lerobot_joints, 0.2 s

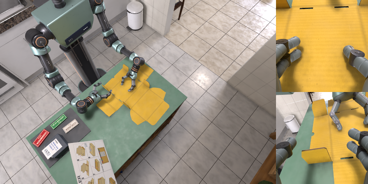R joints 10 17 88 89 -98 18, 444 -127 105, -9 94 -33, 98 2 -20, 85, tips 0 -52 146, 12 50 147, -12 50 147. L joints 19 -7 76 43 -90 0, 528 10 22, 5 -76 -65, -100 2 -10, 70, tips 0 44 145, 12 -43 147, -12 -43 146. Torso joints 795. Base. Camera 1003 -370 1251, -27 30 -91, 76 65 -1
{"right_j1.pos": 9.8, "right_j2.pos": 17.5, "right_j3.pos": 88.0, "right_j4.pos": 88.7, "right_j5.pos": -98.4, "right_j6.pos": 18.0, "right_grip.pos": 67, "right_thumb_x.pos": 0.0, "right_thumb_y.pos": -51.8, "right_thumb_z.pos": 145.9, "right_index_x.pos": 11.5, "right_index_y.pos": 50.2, "right_index_z.pos": 146.7, "right_middle_x.pos": -11.5, "right_middle_y.pos": 50.1, "right_middle_z.pos": 146.5, "left_j1.pos": 19.1, "left_j2.pos": -6.7, "left_j3.pos": 76.1, "left_j4.pos": 42.8, "left_j5.pos": -89.6, "left_j6.pos": 0.2, "left_grip.pos": 56, "left_thumb_x.pos": 0.0, "left_thumb_y.pos": 44.2, "left_thumb_z.pos": 145.1, "left_index_x.pos": 11.5, "left_index_y.pos": -43.1, "left_index_z.pos": 147.0, "left_middle_x.pos": -11.5, "left_middle_y.pos": -42.8, "left_middle_z.pos": 146.4, "t1.pos": 795.0, "forward.pos": 0.0, "left.pos": 0.0, "turn_left.pos": 0.0}

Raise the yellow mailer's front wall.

{"right_j1.pos": 8.9, "right_j2.pos": 15.9, "right_j3.pos": 88.1, "right_j4.pos": 88.8, "right_j5.pos": -98.9, "right_j6.pos": 8.1, "right_grip.pos": 67, "right_thumb_x.pos": 0.0, "right_thumb_y.pos": -52.0, "right_thumb_z.pos": 145.9, "right_index_x.pos": 11.5, "right_index_y.pos": 50.5, "right_index_z.pos": 146.7, "right_middle_x.pos": -11.5, "right_middle_y.pos": 50.7, "right_middle_z.pos": 147.2, "left_j1.pos": 18.3, "left_j2.pos": -6.9, "left_j3.pos": 74.9, "left_j4.pos": 41.3, "left_j5.pos": -87.3, "left_j6.pos": -1.7, "left_grip.pos": 57, "left_thumb_x.pos": 0.0, "left_thumb_y.pos": 44.3, "left_thumb_z.pos": 146.4, "left_index_x.pos": 11.5, "left_index_y.pos": -43.4, "left_index_z.pos": 147.0, "left_middle_x.pos": -11.5, "left_middle_y.pos": -45.9, "left_middle_z.pos": 147.3, "t1.pos": 793.7, "forward.pos": 0.0, "left.pos": 0.1, "turn_left.pos": 0.0}
